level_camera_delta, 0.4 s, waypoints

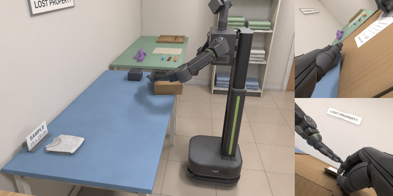R 200 727 1947, -72 62 -33, -66 -75 4, 2, tips 14 34 101, 19 49 105, 5 48 104, -8 34 55, -18 33 49. L 38 761 1886, -5 93 37, 12 37 -92, 25, tips 47 -87 62, 23 -120 81, 4 -129 85, -15 -122 82, -33 -103 72. Base. Camera 821, 0 42 91, 100 1 0

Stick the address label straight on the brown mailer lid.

R499504501500500500534t487466502i500502501m500498499r500500500l500500499 L500500500500500500500t501500500i500500500m500500500r500500500l500500500 B500500500
